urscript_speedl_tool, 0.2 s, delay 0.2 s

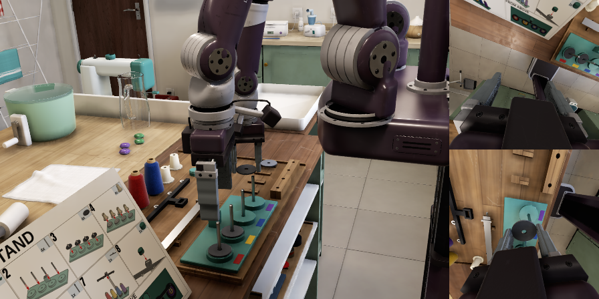R 32 515 1146, 1 100 1, 100 -1 -3, 50. L -29 367 706, 0 100 1, 19 -1 98, 94. Base. Camera 650, -2 38 93, 100 4 0

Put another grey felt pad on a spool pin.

speedl(in_tool([-0.042, -0.007, 0.039, 0.02, 0.03, 0.00]), a=5) # right
rq_move(146) # right
speedl(in_tool([0.000, 0.000, 0.000, 0.00, 0.00, 0.00]), a=5) # left
rq_move(0) # left
set_base([0.000, 0.000, 0.00])
